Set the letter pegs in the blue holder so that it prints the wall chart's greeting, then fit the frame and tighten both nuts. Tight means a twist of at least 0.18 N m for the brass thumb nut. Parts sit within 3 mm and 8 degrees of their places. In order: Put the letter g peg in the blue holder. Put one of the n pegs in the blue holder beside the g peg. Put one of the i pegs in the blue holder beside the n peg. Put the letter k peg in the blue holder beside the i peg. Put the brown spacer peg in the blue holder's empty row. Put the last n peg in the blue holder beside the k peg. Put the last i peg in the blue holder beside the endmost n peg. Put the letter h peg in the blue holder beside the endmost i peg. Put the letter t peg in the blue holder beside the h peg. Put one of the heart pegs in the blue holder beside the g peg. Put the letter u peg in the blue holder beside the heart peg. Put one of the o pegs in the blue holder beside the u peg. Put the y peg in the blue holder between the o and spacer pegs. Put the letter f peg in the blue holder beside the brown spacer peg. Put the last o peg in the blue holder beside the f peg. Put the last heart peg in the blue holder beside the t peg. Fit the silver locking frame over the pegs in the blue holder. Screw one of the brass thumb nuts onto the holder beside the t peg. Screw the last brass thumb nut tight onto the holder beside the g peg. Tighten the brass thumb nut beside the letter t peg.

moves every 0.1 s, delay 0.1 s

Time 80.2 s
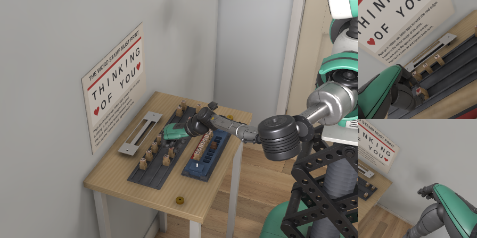C537 R560668658501600499408501538096t515488623i521606624m504606625r487607622l472604602e663630676 L492765559484599506591517462004t515467624i516439625m507457574r490460566l478461559e561689478

L501492500t502481493i503518493m500500497r500500497l501499497
L501479500m500500497r500500497
L509468497498499499500t502483494i503516494m500500497l500500498
L524465493494499497500t501484495i502515495m500500497r500500497l500500498
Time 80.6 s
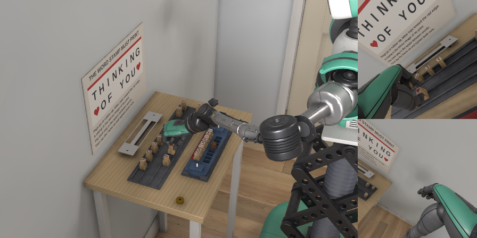C537 R559668658501600499408501538096t515488623i521606624m504606625r487607622l472604602e663630676 L493758558484599506591517462002t515466624i516440625m507456569r490460561l479460556e563687476

L538473488490500496500t502486495i502514495m500500497l500500498
L548486485488500495500t502487496i502512496m500500497r500499497l500499498
L551499484488500495500t502489496i502511496m500500497r500499497l500499498
L550507485489500495500t501490497i501510497m500500497l500499498
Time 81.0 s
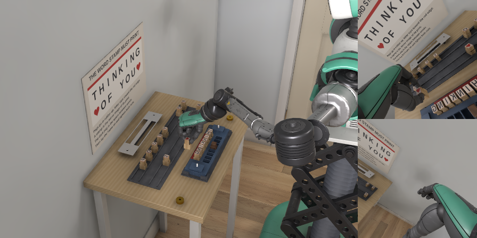C537 R560668658501600499408501538096t515488623i521606624m504606625r487607622l472604602e663630676 L508751553489599493592508461003t515466624i516440625m507456566r490459559l479459553e568686471

L538515488492500496500i501509497m500499498r500499498l500499498
L520522493495500497500m500499498
L506521498
L501512500r499499499
